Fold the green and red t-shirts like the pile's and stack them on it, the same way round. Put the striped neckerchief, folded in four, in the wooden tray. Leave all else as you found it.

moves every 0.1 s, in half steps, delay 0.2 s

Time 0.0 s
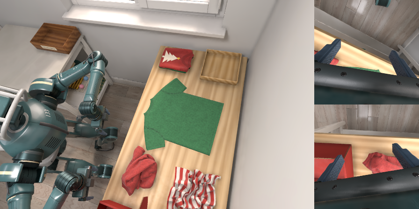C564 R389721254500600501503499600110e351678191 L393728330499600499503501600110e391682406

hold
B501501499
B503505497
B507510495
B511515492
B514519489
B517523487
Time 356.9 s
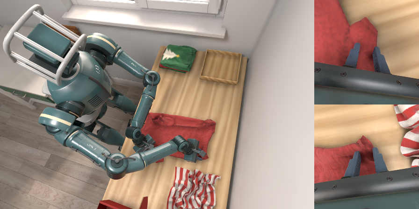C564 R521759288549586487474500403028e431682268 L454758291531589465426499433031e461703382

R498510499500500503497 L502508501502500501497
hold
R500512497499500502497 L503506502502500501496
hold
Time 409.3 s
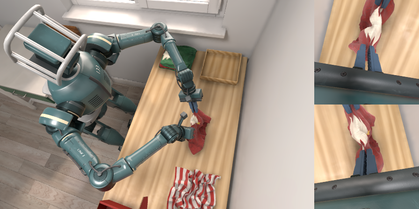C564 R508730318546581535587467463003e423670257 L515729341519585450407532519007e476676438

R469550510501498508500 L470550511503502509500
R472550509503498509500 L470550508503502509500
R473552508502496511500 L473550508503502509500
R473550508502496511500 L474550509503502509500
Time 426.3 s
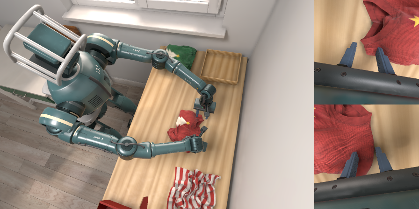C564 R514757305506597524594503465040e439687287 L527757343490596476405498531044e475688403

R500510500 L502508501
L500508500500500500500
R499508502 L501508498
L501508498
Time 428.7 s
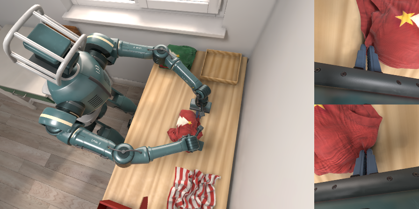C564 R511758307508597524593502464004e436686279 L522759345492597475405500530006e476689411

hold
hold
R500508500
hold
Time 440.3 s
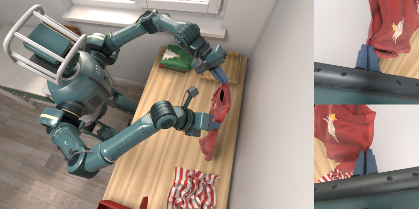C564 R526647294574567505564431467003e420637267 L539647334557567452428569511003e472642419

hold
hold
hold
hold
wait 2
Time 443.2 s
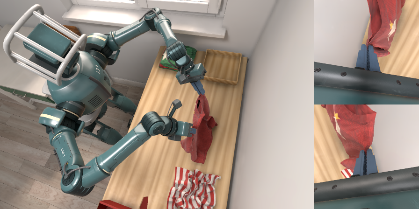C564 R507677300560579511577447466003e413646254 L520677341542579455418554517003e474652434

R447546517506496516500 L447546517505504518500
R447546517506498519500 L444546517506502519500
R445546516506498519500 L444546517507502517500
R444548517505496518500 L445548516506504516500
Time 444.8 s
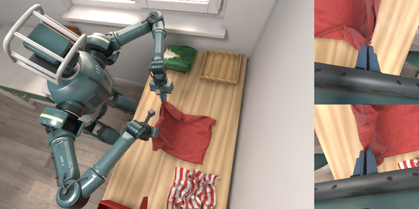C564 R461718315517595527594492468003e404658244 L474719355499595468405508529003e473667448

R451552515503498509500 L450552516505502511500
R451554515504498512500 L450552516503502509500
R451552515504498512500 L451552515503502509500
R451552515503498509500 L451554515503502509500
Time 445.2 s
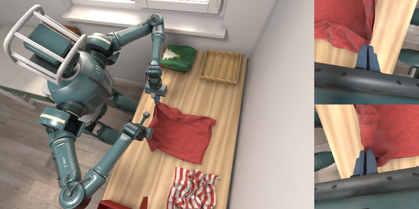C564 R450730319510595529595500469003e403663242 L463730359491595471405501531003e472672450

R450552516503498507500e500520497 L450554516501500508500
R450552516e502522501 L450552516501500506500
R450552516502500504500e502526501 L450552516502500504500
R454554514501500506500 L454552514502502504500
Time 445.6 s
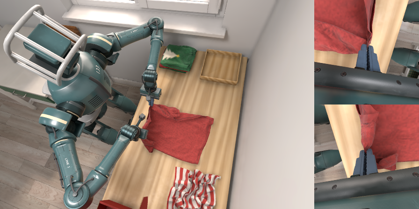C564 R440741322504595532595506470003e403668242 L453742362485595472405494531003e471678451

R463550511 L463548511
R472544509 L473544508500500503500
R481534506 L481534506
R491524503 L491524503e500508497
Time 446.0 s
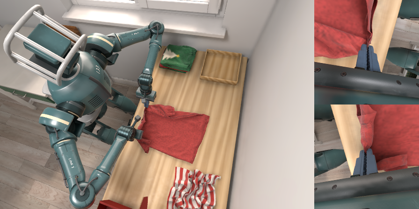C564 R431752325501595532595509470003e404674242 L444752365483595473406492532003e470684452

R497512500 L496512502
R498504499
hold
R500500500
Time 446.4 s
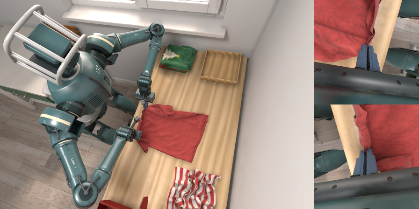C564 R429756326501595532595509470003e404678242 L442757365483595473406492532003e470687451

hold
R500500500500500500510 L500502500500500500510
R497500500502500501506 L496502502499500502506
R493500503502498504509 L492500501500500503509
R493500503501498506500 L489498502502502504500
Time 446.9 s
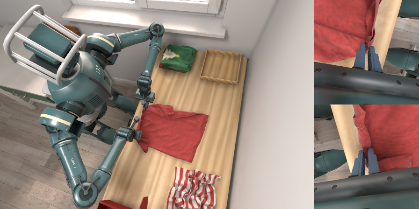C564 R429756326501595532595509470013e404678242 L442757366483595473406492532012e470687452

R493500503501498506517 L491498503501502506511
R492500501 L491498503501502506500
R491500503502500504518 L491498503501500506500
R485500504503500507500 L483498503503500507500
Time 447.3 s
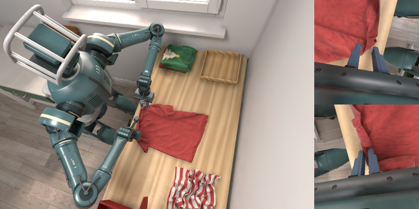C564 R427756326498594533595512472014e404678243 L440757366479594474406488532026e470687452

R479496505503498509503 L478494507503502509504
R478478507503498509500 L477478508503502509500
R484458506503500507500e497476498 L486460510503500507500
R499442504499506502500e498464496 L505444511501492498500
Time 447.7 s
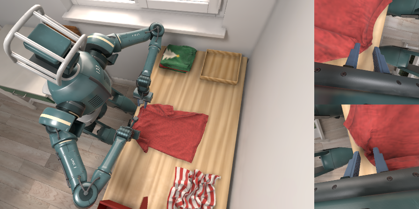C564 R423755327492593535595518473030e404678242 L436755367474593476407482533030e470687452

R515436503496514495500 L524436512499482492503
R531436507496518492500 L547434513496476488500
R542440510496520492504 L564440513498476486500
R550452513496520492500 L578454510499476487500
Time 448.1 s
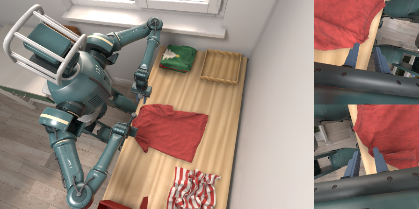C564 R424743328495594534593517466030e403672242 L439743370478594474404485525033e469681456

R549466514496520492500e528472519 L581466506499474487500
R543482515496520495500e530480521 L579482502498472489500
R539492515498522496500e525490517 L574494498499472492503e494490505
R531500515500524497500e521498515 L577500495497472493500e498492499
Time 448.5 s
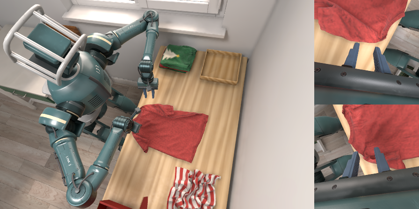C564 R434734331505595531587511453034e407666244 L455734371493595470400494507033e465675463

R529500515501524498500e522498518 L581498493497472493500
R529502515501522498500 L581500493499472494500
R527500517500522497500 L583500489499472494500
R527502517500524497500 L584500488499472494500
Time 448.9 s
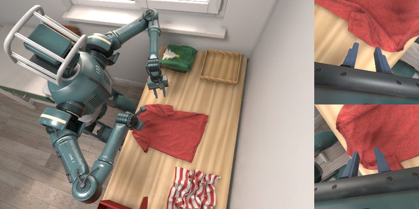C564 R441733334511595529578509438034e412664248 L472733370503595468401499486036e465674463

R526502518501524498500 L584498488499472494500
R525502520501522498500 L584498488499472494500
R527502521500522497500 L582500487497472493500
R528502522500522497500 L578500486497472493500e516498470
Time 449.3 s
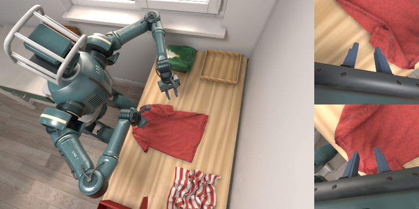C564 R447734337517595527566509426034e417664252 L490733367513594469406502466036e467674459

R531502522501524498500 L575500484497472493500e518494464
R530502523501524498500 L570498483499472494500
R532504524501522498500 L563500483498472496500
R535506530500524497500 L559504482496472495500
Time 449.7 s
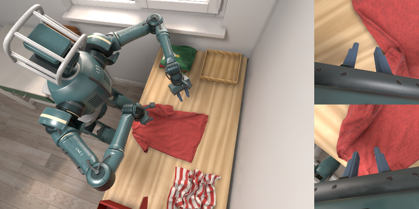C564 R453734342523595523553508415034e423665258 L506733364523593471415505447036e471674453

R537508531500526497500 L555508480496472495500
R538512533501526496500 L553514476496472495500
R541516536501526496500e530510548 L548518473496472495500
R543520540501526496500e531512553 L545526470496472495500e512510455
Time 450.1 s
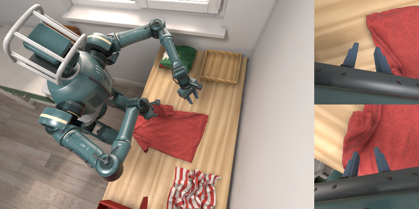C564 R461736348528594518537507407034e430666266 L519735360531592475429505430036e474675445

R544524542501526496500e530518558 L543530469496472495500e511512449
R545526544501526496500e528522561 L541532465495472494500
R545528544501524496500e527524563 L535536464495472497500
R541526543502522497500 L530534467495474497500
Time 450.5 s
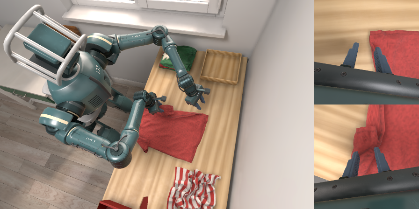C564 R470741356533593512518506402034e437670277 L528740353539590480445505417036e477677434

R535522537502520497500 L524526473496480495500
R528516527500514497500 L516520480498486496500
R517510517500508497500 L509514487498490499500
R509504508501504498500 L505506493
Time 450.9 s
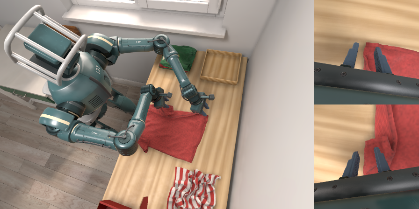C564 R479746365537593507503507400034e441675290 L534747346544588484460503408036e478682423

hold
R500500500500500500500 L500500500
hold
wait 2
R499508502499500502500 L500506500
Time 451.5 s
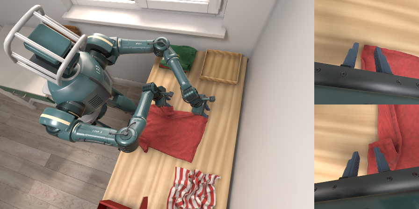C564 R481747366538592506500507400034e442676293 L535748345545588485463503407036e478684420

R498520503497502505500 L498518499
R498532503495504507500 L497528500
R499534502495504507500 L497532500
R496534502495504507500 L497530500
R496534502494504508500 L497530500
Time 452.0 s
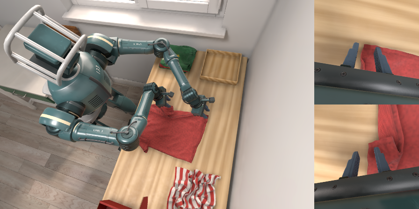C564 R480751367535594504498505400034e442678296 L534752345544588485463503407036e477685419

R497526500495504507500 L497524500500498500500
R497516500 L498514499
R498508499 L501506498
R500506500 L501504498
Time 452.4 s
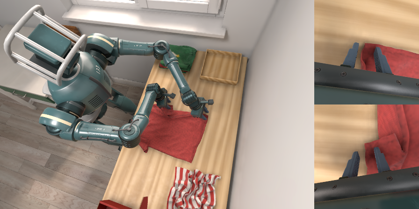C564 R480758367530595499495501400034e442682300 L534758345545588486464503407036e477688418

R500506500 L500504500
R500506500 L500506500
hold
hold
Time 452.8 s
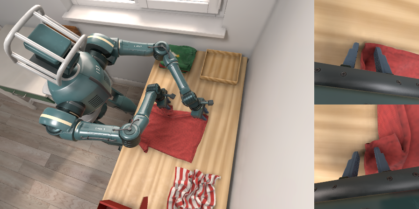C564 R480759367530595499495501400034e442683300 L534759345545588486464503407036e477689418

R500506497500500500497 L500506500500500500497
L498506499
R501506496500500500495 L500506497502500501497
R500506497 L498506496
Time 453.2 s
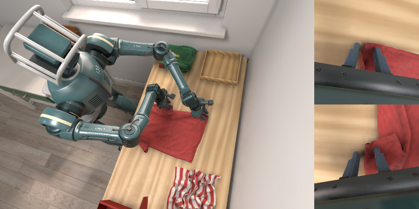C564 R480759367531595499495500400031e442683300 L534759345545588485464503407033e476689418

R500504497502500501497 L500508497502500501497
R499504494 L500508497
R499506494502500501496 L498506499500500500496
L498506496
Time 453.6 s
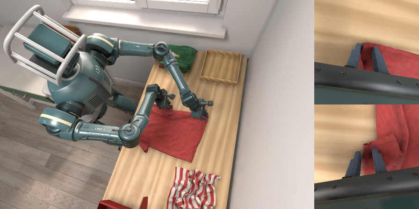C564 R480759366531595499495501400026e442683299 L534759344545588485464503407027e476689417

R500506497500500500497 L498506499502500501497
R501506496 L498508496
R501504496499500502497 L500506497502500501496
R499506494 L498506496
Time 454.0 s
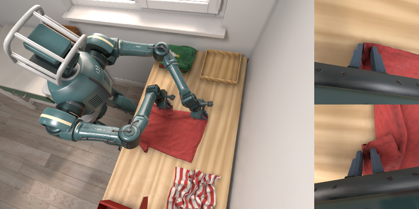C564 R480759366531595499495501400018e442683299 L533759343545588485464503407019e476689417

R499506494502500501492 L500508497500500500492
R501504491502500501492 L496508495500500500492
R500506493 L498506496
R501506496 L498506499502500501495
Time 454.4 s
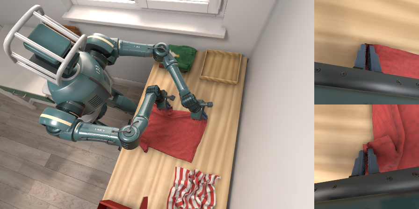C564 R479759365531595499495501400006e442683298 L533759342545588485464503407005e476690416

L498508499
hold
hold
R500506497500500500495 L500506500
hold
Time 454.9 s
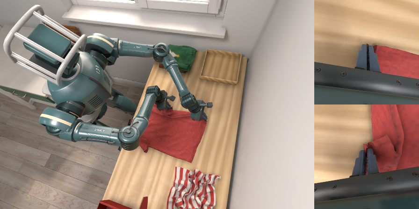C564 R479759364530595500495501400006e442683297 L533759342545588485464503407003e476690415

hold
hold
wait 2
R500500497501502498500
R497492498503506495500 L500504500
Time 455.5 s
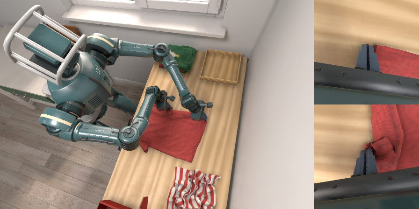C564 R479759364531595500495502400003e442683297 L533759342545588485464503407003e476690415

R494482498506508487500 L500500500
R491472499509510484500 L500496500
R488466499513512482500 L498494499502500501500
R486462500513512482500 L498490499
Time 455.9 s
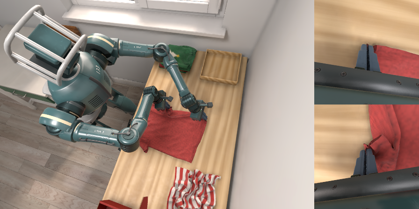C564 R478756364537593501491505401002e442682295 L533759342545588486464503407003e476689415

R483460496513510485500 L501488498503500500500
R483458496514506490500 L501488498504500498500
R480458493513502495500 L498488496507500497500
R479458492514500498500e489482463 L498488496509500497500
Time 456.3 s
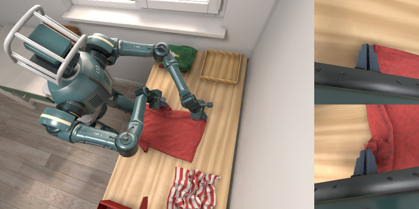C564 R475748363547588507484516402002e441679289 L533757342545588487464505407003e477688415

R478462490514500500500e487480459 L497488493511500495500
R479472485514498500500 L497490491511500495500
R477490481512496504500 L495494489513500495500
R477502477509494504500 L496492488517500493500
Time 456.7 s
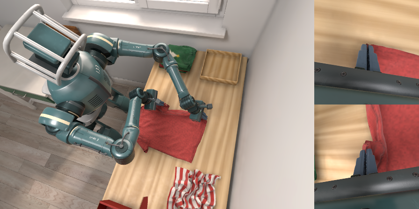C564 R470739361549586515485526405002e438676282 L532754340547588493464512407003e477686412

R477512470508492506500 L494492484521500490500
R476518464508490506500 L494494481521500490500
R477524462508490506500 L492496480521500490500
R480526466507490505500 L493498483523500492500
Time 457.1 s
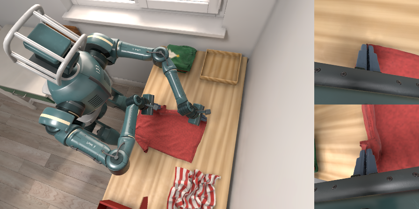C564 R465740356545586524488532406002e433677272 L531753337552585504465526410003e476685404

R483528469507490505500 L493500483520500492500
R483528471507488505500e469506461 L493504483520500492500
R483532471508488503500e468508466 L494508484520500492500
R487532474506490502500 L495510482517500493500
